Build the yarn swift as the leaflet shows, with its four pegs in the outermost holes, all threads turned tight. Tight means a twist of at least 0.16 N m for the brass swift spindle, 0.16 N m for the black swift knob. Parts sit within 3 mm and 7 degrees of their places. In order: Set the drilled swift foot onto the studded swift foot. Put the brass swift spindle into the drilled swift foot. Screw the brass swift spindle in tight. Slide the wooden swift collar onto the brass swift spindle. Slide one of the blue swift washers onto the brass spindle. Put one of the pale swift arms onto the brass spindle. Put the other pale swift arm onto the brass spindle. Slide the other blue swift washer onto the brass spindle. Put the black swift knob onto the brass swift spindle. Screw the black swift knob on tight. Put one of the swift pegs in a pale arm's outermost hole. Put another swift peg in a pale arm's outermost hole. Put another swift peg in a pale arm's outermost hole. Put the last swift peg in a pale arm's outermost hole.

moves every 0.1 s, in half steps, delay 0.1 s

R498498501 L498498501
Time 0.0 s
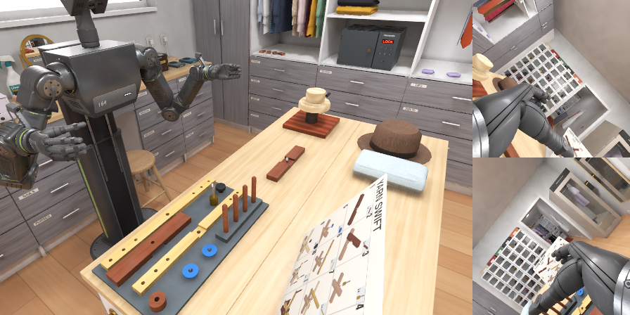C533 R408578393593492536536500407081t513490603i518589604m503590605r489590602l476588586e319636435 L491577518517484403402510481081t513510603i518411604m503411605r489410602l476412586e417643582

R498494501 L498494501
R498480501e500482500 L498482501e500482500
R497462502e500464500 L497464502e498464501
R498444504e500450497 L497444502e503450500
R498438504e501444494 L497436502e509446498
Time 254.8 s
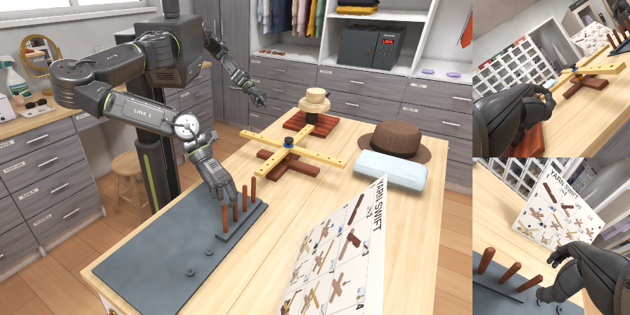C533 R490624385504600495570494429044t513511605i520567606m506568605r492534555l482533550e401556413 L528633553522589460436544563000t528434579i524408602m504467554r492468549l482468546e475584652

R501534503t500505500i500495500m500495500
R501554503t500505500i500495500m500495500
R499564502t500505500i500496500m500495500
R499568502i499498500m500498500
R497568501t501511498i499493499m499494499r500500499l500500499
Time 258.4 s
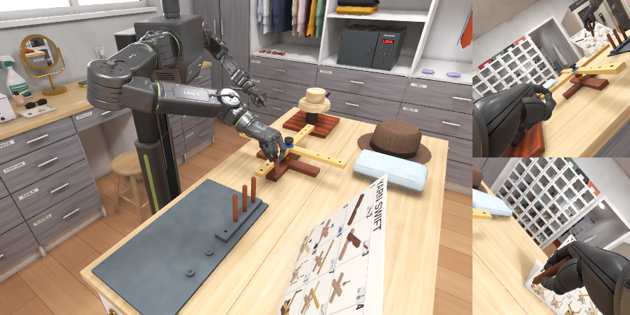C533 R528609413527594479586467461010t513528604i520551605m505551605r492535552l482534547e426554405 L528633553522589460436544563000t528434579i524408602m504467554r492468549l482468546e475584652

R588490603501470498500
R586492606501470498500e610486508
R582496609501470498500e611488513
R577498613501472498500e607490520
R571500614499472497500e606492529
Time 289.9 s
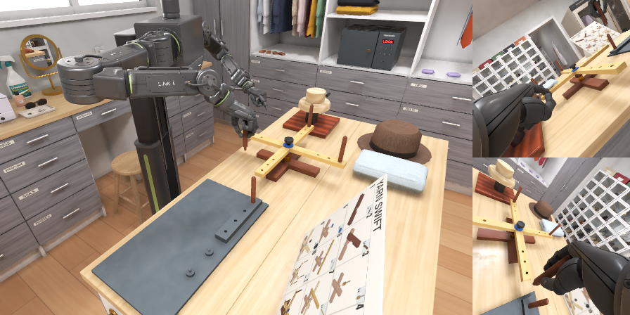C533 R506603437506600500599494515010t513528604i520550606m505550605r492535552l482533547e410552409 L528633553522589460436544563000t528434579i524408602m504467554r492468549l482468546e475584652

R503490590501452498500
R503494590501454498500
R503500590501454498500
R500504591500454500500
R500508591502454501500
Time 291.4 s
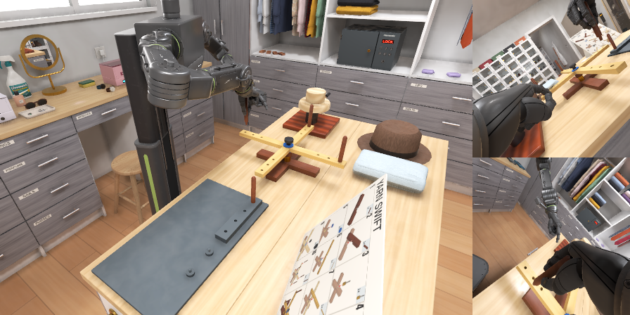C533 R509610495502600506535494593010t513528604i520550606m505550605r492535552l482533547e462556409 L528633554522589460436544563000t528434579i524408602m504467554r492468549l482468546e475584652

R500548565501482498500
R499536538
R496520517
hold
hold
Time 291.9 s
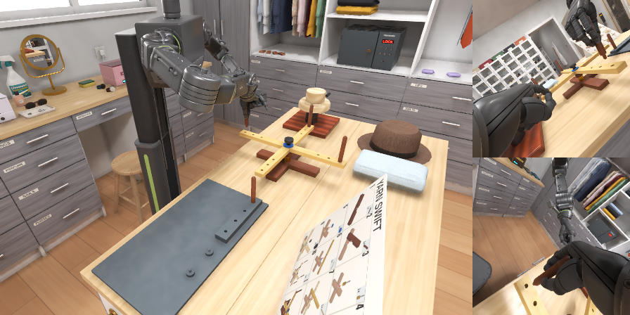C533 R510619508501600506522494597010t513528604i520550606m505550605r492535552l482533547e476562417 L528633554522589460436544563000t528434579i524408602m504467554r492468549l482468546e475584652

hold
hold
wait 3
R498500496
Rt499503499i500498499
R498500499
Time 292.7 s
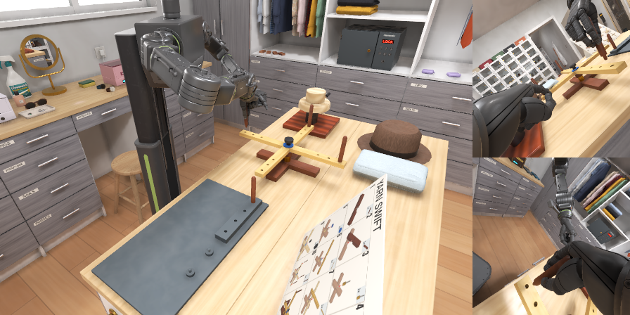C533 R509620508502600506522494597010t513528604i520550606m505550605r492535552l482533547e476562417 L528633554522589460436544563000t528434579i524408602m504467554r492468549l482468546e475584652

hold
hold
hold
hold
hold
R495508497499500504500
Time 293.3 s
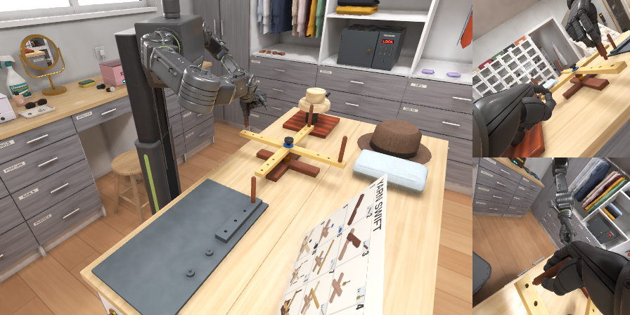C533 R509620508502600506522494597010t512527604i520550605m505550605r492535552l482533547e476562417 L528633554522589460436544563000t528434579i524408602m504467554r492468549l482468546e475584652

R492516495500500507500
R491520496
R492518497
R496514499
R500510500
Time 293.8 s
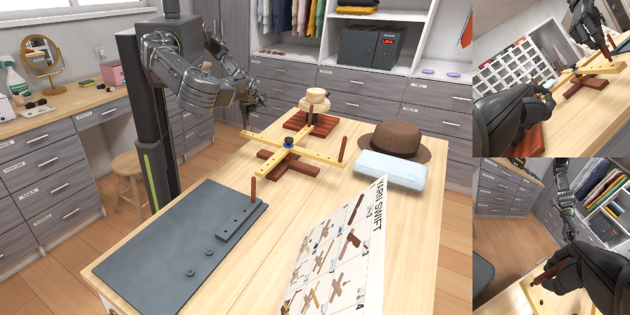C533 R508623508498600506522494597010t512527604i520550605m505550605r492535552l482533547e475563417 L528633554522589460436544563000t528434579i524408602m504467554r492468549l482468546e475584652

R502508501t501504499
R501506503
R499504502
R499504502
R499504502
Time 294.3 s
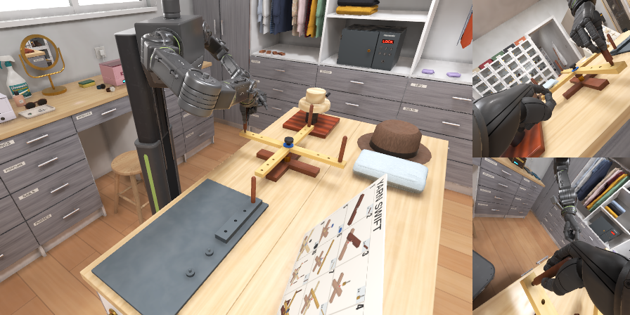C533 R509625508498600506522494597010t512527604i520550605m505550605r492535552l482533547e476564417 L528633554522589460436544563000t528434579i524408602m504467554r492468549l482468546e475584652

R497504501
R498504499
R497504498
R497504498
R498504499
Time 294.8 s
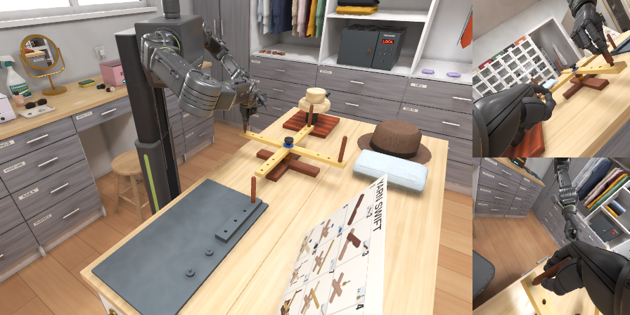C533 R509626508498600506522494597010t512528604i520550605m505550605r492535552l482533547e476565417 L528633554522589460436544563000t528434579i524408602m504467554r492468549l482468546e475584652

hold
hold
R497500501
hold
hold
R497502501
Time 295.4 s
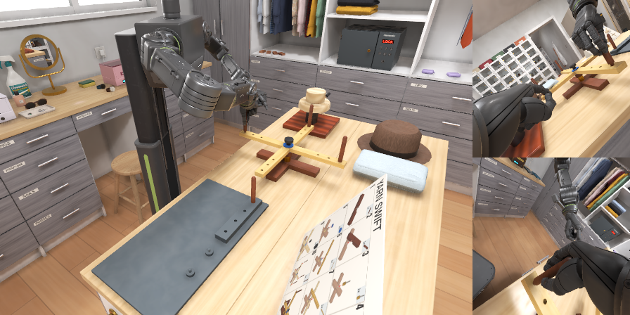C533 R509627508498600506522494597010t512528604i520550605m505550605r492535552l482533547e476565417 L528633554522589460436544563000t528434579i524408602m504467554r492468549l482468546e475584652

R498506499
R498508499
R498506499
R497504501
hold
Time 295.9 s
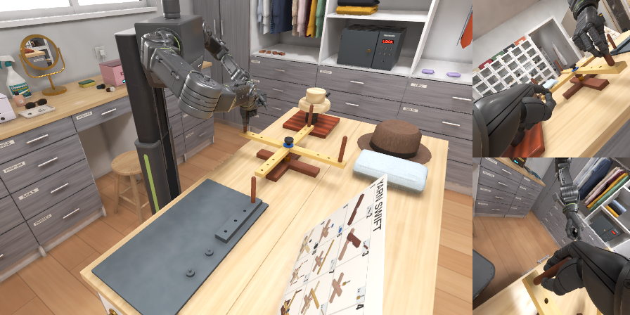C533 R509628508499600506522494597010t512528604i520550605m505550605r492535552l482533547e476566417 L528633554522589460436544563000t528434579i524408602m504467554r492468549l482468546e475584652

hold
hold
Rt501503500
R497494501t500501500i500499500m500499500
R497484501t500499500i500501500m500501500
R498470499t500499500i500502500m500502500
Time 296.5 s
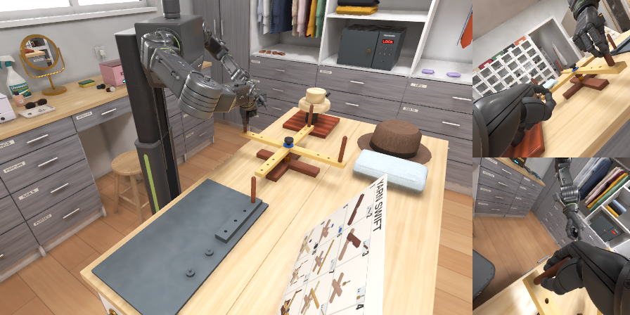C533 R509628508498600506522494597011t512527605i520550605m505550605r492535552l482533547e476566418 L528633554522589460436544563000t528434579i524408602m504467554r492468549l482468546e475584652

R498460499t500498500i500502500m500503500
R498452499t500497500i500503500m500503500
R497448501t500494500i500506500m500507500r500500501l500500501e501472496
R497448501t500493500i500508500m500508500r500500502e502468497
R497448501
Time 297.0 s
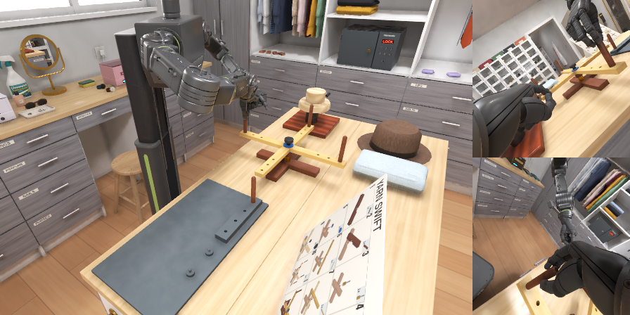C533 R509618508499600506522494597020t512522605i520555605m505556605r492535552l482533548e476562417 L528633554522589460436544563000t528434579i524408602m504467554r492468549l482468546e475584652

R497448501r500500502l501500501
R498448499l501500501
R498446496l501500501
R498448477500506500500r500499501l500500501
R498448456500512500500l500500501
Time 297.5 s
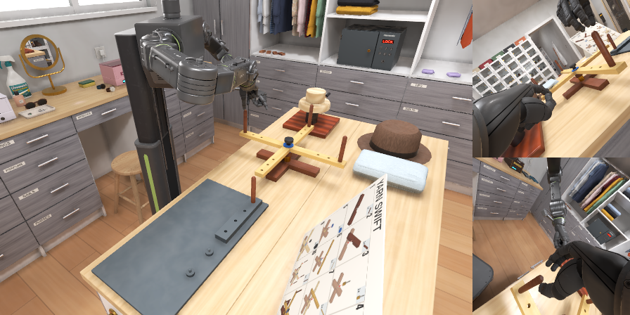C533 R509607507499600506522494597030t512518605i520560605m505560605r492534555l482533549e475556416 L528633554522589460436544563000t528434579i524408602m504467554r492468549l482468546e475584652

R500462431500526500500
R499476418500538500500
R499492413500546500500
R500500416498548499500
R501506419498548499500
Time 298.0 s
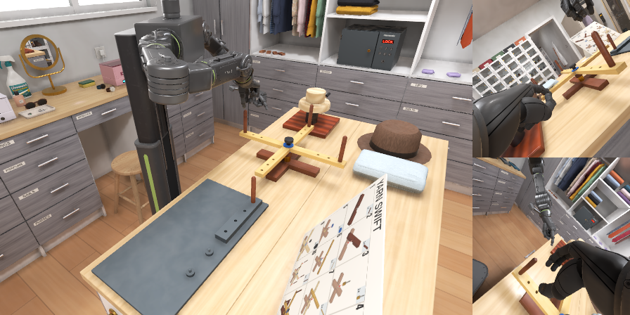C533 R509601492500600507545494589030t512518605i520560605m505560605r492534555l482533550e460553408 L528633553522589460436544563000t528434579i524408602m504467554r492468549l482468546e475584652

R501508422498548499500
R501510422500548500500
R500512423500548500500
R500514423498548499500
R500516423498548499500
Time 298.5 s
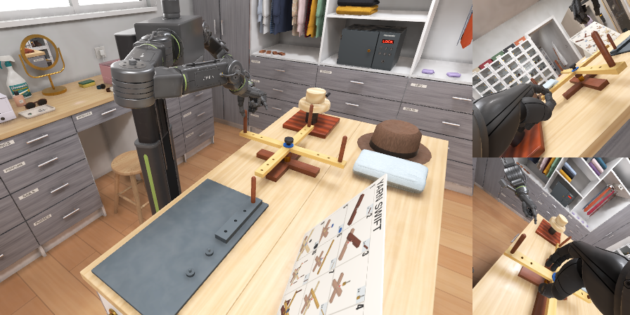C533 R510603475503600506574494567030t512518605i520560605m505560605r492534555l482533550e440553405 L528633554522589460436544563000t528434579i524408602m504467554r492468549l482468546e475584652

R500516423498548499500
R500516423498548499500
R502516425498548499500
R502518425498548499500
R501520426497548501500
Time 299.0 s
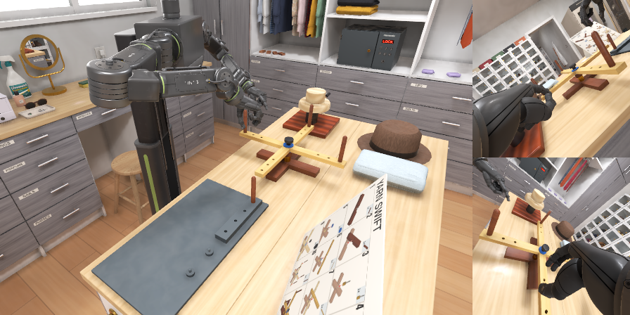C533 R510607460505600504591494540030t512518605i520560605m505560605r492534555l482533550e427553405 L528633553522589460436544563000t528434579i524408602m504467554r492468549l482468546e475584652

R499520425499548502500
R501520426500548500500
R502522425498548499500
R501522426498548499500
R501522426497548501500
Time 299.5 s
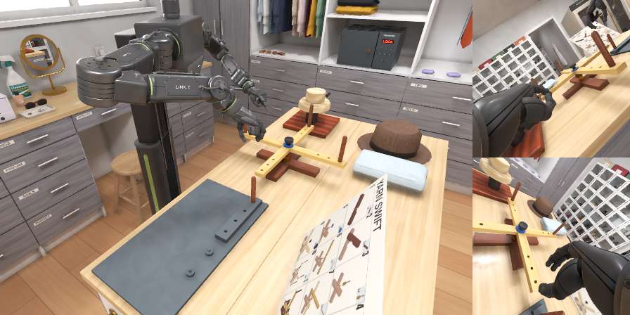C533 R511611443506600502600494505030t512518605i520560605m505560605r492534555l482533550e420552406 L528633553522589460436544563000t528434579i524408602m504467554r492468549l482468546e476584652

R501524426497548501500
R501528426497546501500
R499534421498544499500
R500540416498542499500
R500542428498530499500
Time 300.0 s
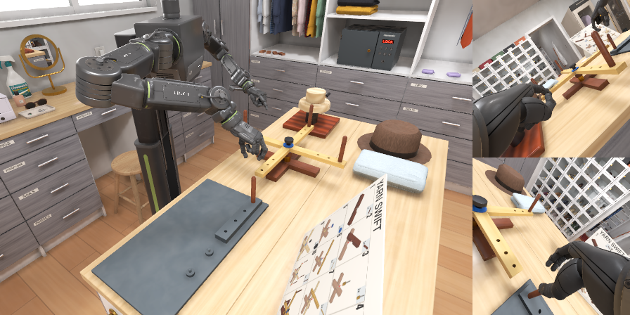C533 R511618425506600499594494468030t512518605i520560605m505560605r492534555l482533550e420553406 L528633553522589460436544563000t528434579i524408602m504467554r492468549l482468546e476584652

R500538450
R500524474498506499500
R498512492
hold
hold
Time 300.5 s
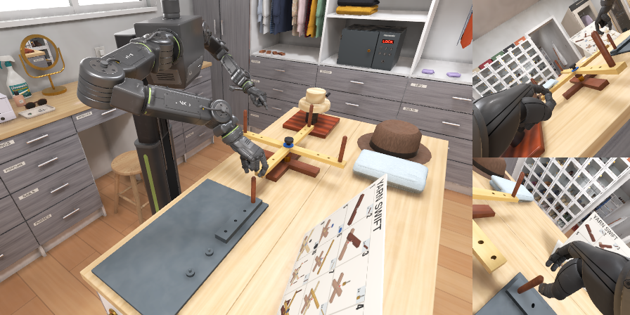C533 R512625416506600498590494458030t512518605i520560605m505560605r492534555l482533550e421553406 L528633553522589460436544563000t528434579i524408602m504467554r492468549l482468546e475584652

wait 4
R499498502
hold
hold
R499514502
R498534503
R496554502500502500500
R497564501
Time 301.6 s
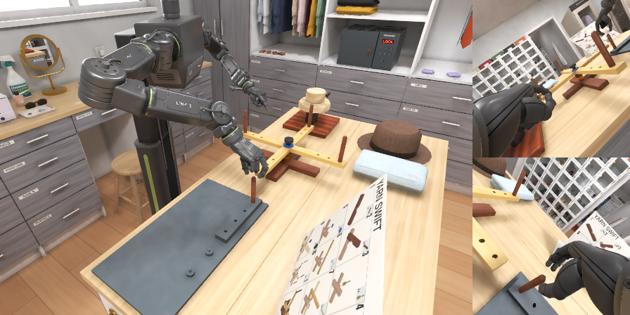C533 R512626416506600497590494458030t512518605i520560605m505560605r492534555l482533550e422554406 L528633553522589460436544563000t528434579i524408602m504467554r492468549l482468546e476584652

R497568501
R496568502
R496556502
R498542503
R499522502
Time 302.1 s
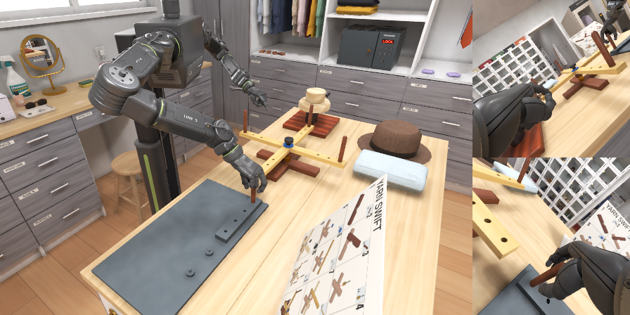C533 R511641416506600497590494457030t512518605i520560605m505560605r492534555l482533550e429557405 L528633553522589460436544563000t528434579i524408602m504467554r492468549l482468546e475584652

hold
hold
hold
Rt501504500i500497500m500497500
Rt501509500i500491500m500491500
Rt501504500i500496500m500497500
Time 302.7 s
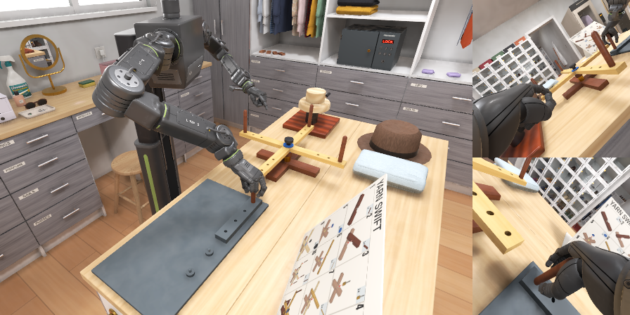C533 R512644416506600497590494457027t512520605i520559605m505559605r492534555l482533550e431558405 L528633553522589460436544563000t528434579i524408602m504467554r492468549l482468546e475584652

Rt500505499i500498499m500498499r500500499l500500499
Rt500503500i500496500m500496500r500501500l501500500
R497500501t500504500i500495500m500495500r500500501l500500501
Rt500503500i500496500r500500501l500500501
hold
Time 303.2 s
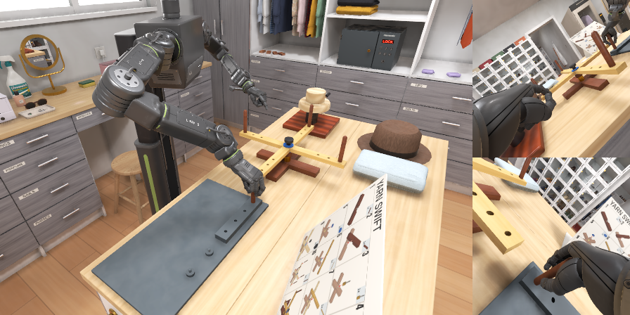C533 R512644416506600497590494457012t513527605i520551605m505552606r492534556l482533550e431558405 L528633553522589460436544563000t528434579i524408602m504467554r492468549l482468546e475584652

R499496502t500504499i500499499m500498499r500500498l500500498
R499488502i500498500
R499476502r500500497
R499466502500498500500l501501498
R499460502500496500500m500497499
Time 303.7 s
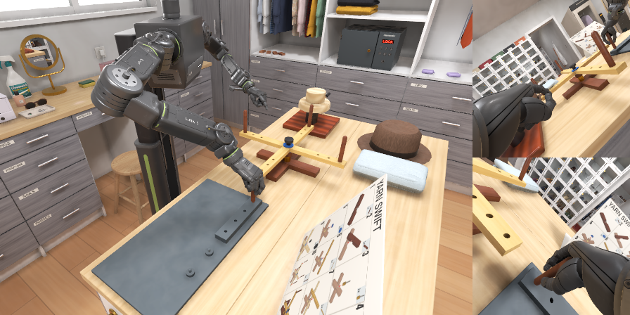C533 R512642416506600497590494457010t513528604i520550605m505551605r492534553l482533548e430558405 L528633553522589460436544563000t528434579i524408602m504467554r492468549l482468546e475584652

R499452504497488498500r500501499
R501446510495478497500
R503440517491468492500
R505440525489460491500
R508442532487456491500
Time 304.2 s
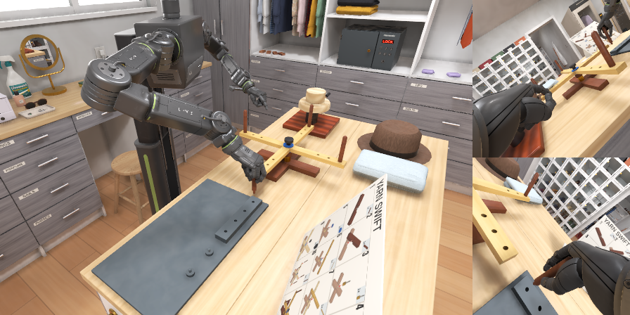C533 R512632417508600495594491468010t513528604i520550605m506551605r492534552l483534547e424554406 L528633553522589460436544563000t528434579i524408602m504467554r492468549l482468546e475584652

R511448538488454492500
R515452543494454498500
R519456548501454503500
R520460549504454508500
R519466551508456510500
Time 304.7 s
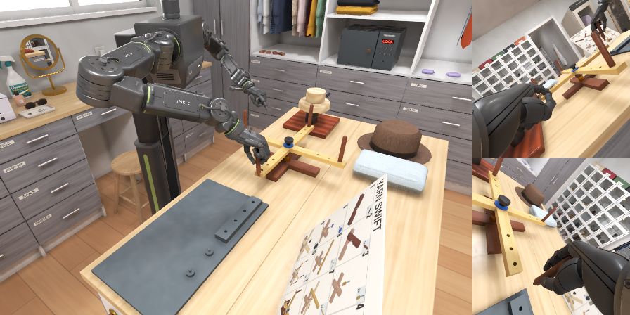C533 R515621425513599493599487501010t513528604i520550605m506551605r492534552l483534547e421552406 L528633553522589460436544563000t528434579i524408602m504467554r492468549l482468546e476584652

R521476552510458511500
R519486551508460510500
R515502543506470506500
R510516533504480505500
R502518518m500499500
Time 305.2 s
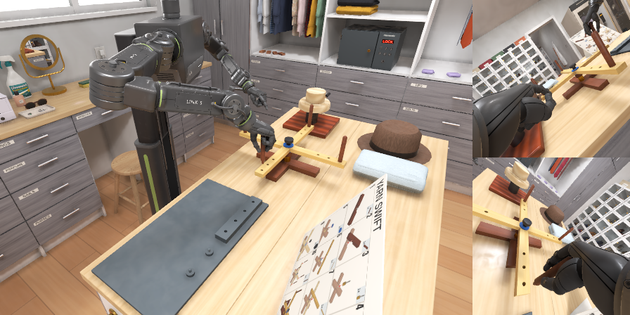C533 R520617437507600501595493532010t513528604i520550605m506551605r492534552l483534547e427554405 L528633553522589460436544563000t528434579i524408602m504467554r492468549l482468546e475584652

hold
hold
hold
hold
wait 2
R494510501501500498500
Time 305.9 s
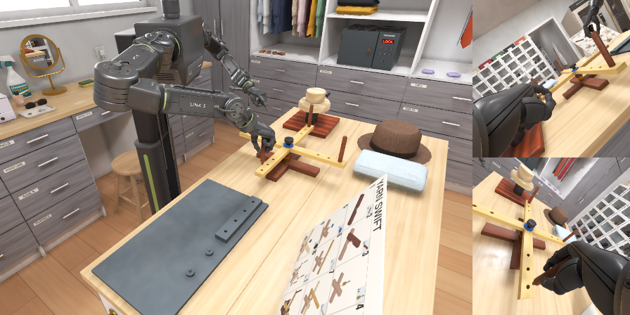C533 R520619438505600502594494534010t513528604i520550605m506551606r492534552l483534547e430555405 L528633553522589460436544563000t528434579i524408602m504467554r492468549l482468546e475584652

R493518500504500498500
R491522499
R493520500
R497516501
R501512503
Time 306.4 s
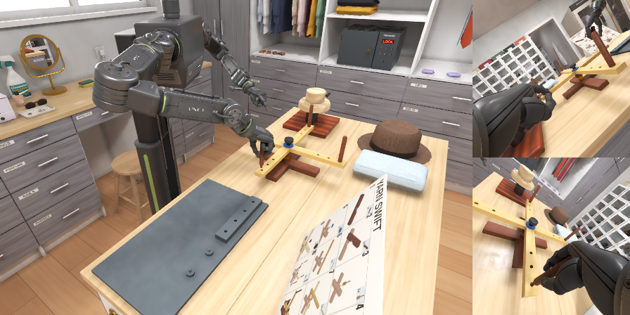C533 R519623438506600504594493534010t513528604i520550605m506551606r492534552l483534547e429555405 L528633553522589460436544563000t528434579i524408602m504467554r492468549l482468546e475584652

R502508501
R502504501
R500504500
R500504500
hold
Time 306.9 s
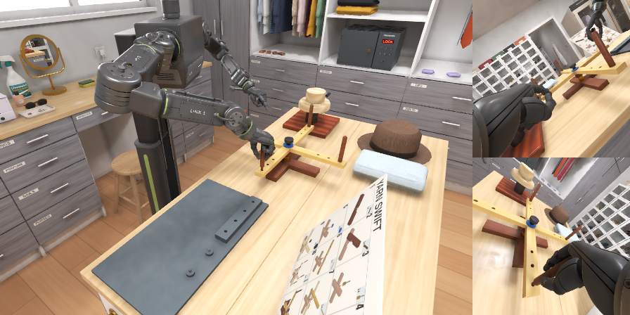C533 R520625438506600504594493534010t513528604i520550605m506551606r492534552l483534547e430556405 L528633553522589460436544563000t528434579i524408602m504467554r492468549l482468546e475584652

R499502502
R499504502
R496504502
R497504501
R497502501
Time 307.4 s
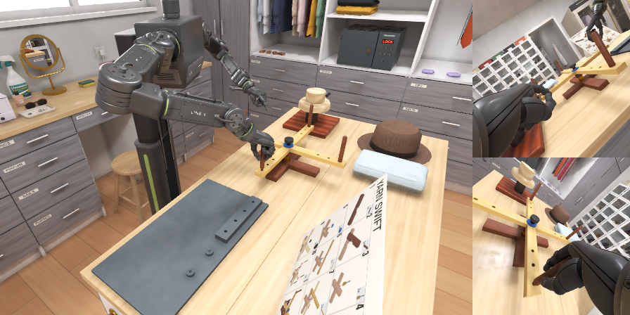C533 R520626438506600504594493534010t513528604i520550605m506551606r492534552l483534547e431556405 L528633553522589460436544563000t528434579i524408602m504467554r492468549l482468546e475584652

hold
R499500502
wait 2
R497502501
R497506501
R497506501
